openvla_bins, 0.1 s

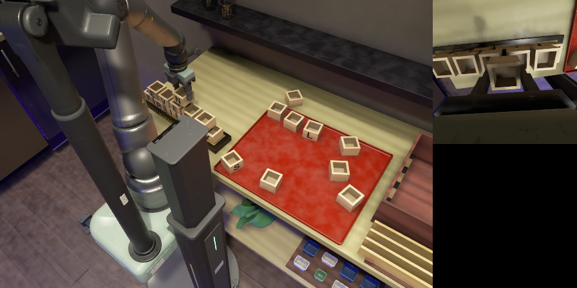R -123 -188 1280, 7 64 77, 73 50 -48, 56. Base. Camera 1795, -7 -64 -76

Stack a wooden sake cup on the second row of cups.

128 133 133 127 128 128 108 128 128 128
